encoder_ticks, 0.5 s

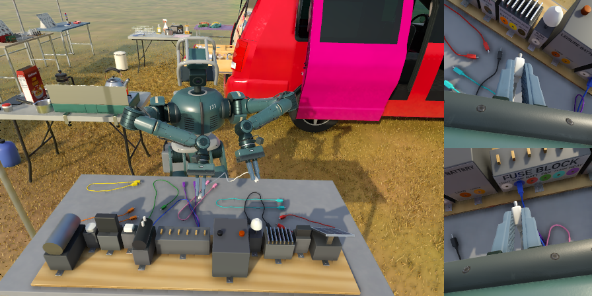R joints 113 20 -115 104 -115 75 103, 549 -82 162, 64 -16 -75, -24 -97 1, 12. L joints 117 34 -110 106 -111 71 83, 567 144 223, 66 8 -75, 13 -99 0, 12. Torso joints 310. Base. Camera 1381 -211 894, -83 21 -52, 24 97 2
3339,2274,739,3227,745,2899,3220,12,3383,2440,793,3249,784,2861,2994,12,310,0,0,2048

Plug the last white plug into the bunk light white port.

3243,2207,698,3084,685,2833,3226,0,3232,2431,753,3111,707,2619,2805,0,311,0,0,2048
